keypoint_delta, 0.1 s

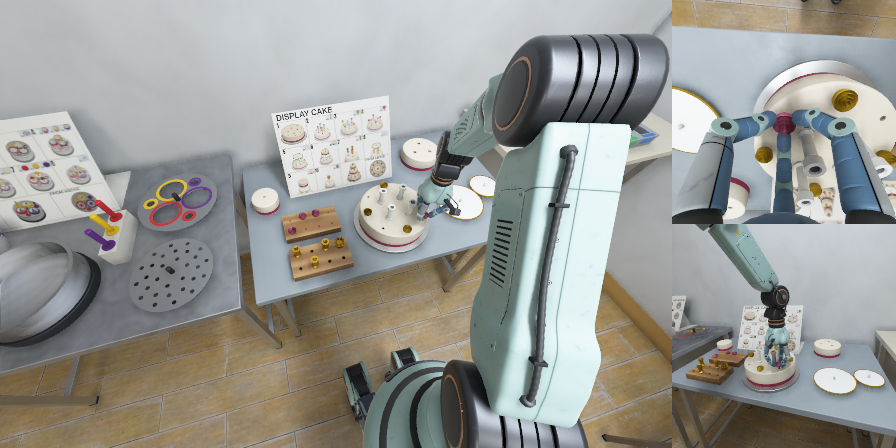R 282 639 484, 0 100 -1, -98 0 20, 21, tips 0 -18 146, 17 9 146, -15 9 146. Base. Camera 746, 0 82 57, 100 0 0

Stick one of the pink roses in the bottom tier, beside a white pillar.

R500507500485501503515501497t500508497i493495497m509494495
